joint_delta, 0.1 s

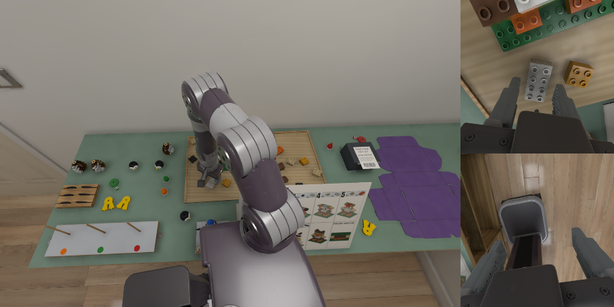R joints -5 -5 41 121 0 24 5, 306 -166 239, 0 0 -100, 0 -100 0, 94. L joints 113 44 33 102 7 1 -66, -63 480 52, 0 1 -100, 80 -60 -1, 48. Torso joints 805. Base. Head 81 57. Camera -49 71 868, 9 54 -84, 99 -16 0

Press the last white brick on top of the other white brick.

R500500500500500500501500 L499496564438511502488500 B500500500 E499500
